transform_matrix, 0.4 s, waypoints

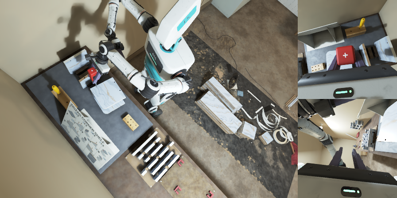R 339 -23 365, 2 100 0, -1 0 -100, 40. L 552 -31 334, 43 7 -90, 17 -99 1, 42. Base. Camera 603 461 1317, -30 -22 -93, -88 44 18
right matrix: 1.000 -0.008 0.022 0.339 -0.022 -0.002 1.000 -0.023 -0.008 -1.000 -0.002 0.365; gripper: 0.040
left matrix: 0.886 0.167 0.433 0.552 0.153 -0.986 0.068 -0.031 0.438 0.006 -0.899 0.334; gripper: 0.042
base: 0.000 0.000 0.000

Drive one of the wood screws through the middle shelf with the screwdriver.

left matrix: 0.888 0.167 0.429 0.551 0.150 -0.986 0.074 -0.030 0.435 -0.001 -0.900 0.335; gripper: 0.032
